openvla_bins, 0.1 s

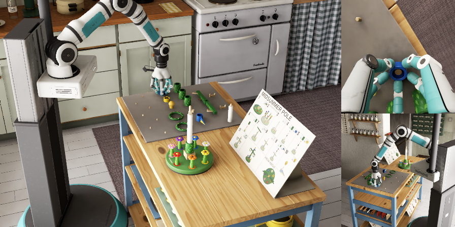R -48 -125 2691, 0 87 50, 95 -17 28, 34, tips 0 -24 147, 24 -8 147, 15 21 147, -15 21 147, -25 -8 147. Base. Camera 2073, -1 -86 -50

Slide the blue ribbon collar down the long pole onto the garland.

128 128 128 128 128 128 47 128 129 127 126 129 127 126 126 127 129 126 127 130 129 127 128 128 128
